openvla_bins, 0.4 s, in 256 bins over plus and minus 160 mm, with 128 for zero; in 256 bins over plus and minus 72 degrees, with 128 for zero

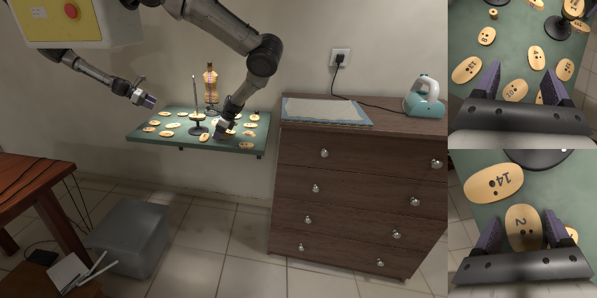R -24 -76 1101, -38 72 57, 28 -50 82, 69. L -391 -250 1208, 84 41 35, 10 50 -86, 67. Base. Camera 1340, -3 -86 -51

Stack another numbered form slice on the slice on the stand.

128 129 128 128 128 128 170 128 128 128 128 128 128 181 128 128 128
